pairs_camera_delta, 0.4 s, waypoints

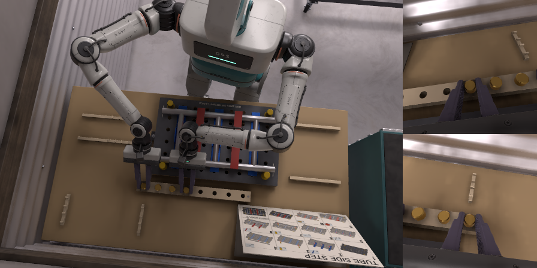R -223 197 1232, -7 85 52, -100 -9 3, 24. L -57 213 1229, -6 85 52, -100 -9 3, 26. Base. Camera 2110, -1 -24 -97

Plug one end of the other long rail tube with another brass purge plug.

R: position x=+0 y=-3 z=-11 grip=-24 | L: position x=+0 y=-3 z=-11 grip=-25 | base forward=+0 left=+0 turn_left=+0.0
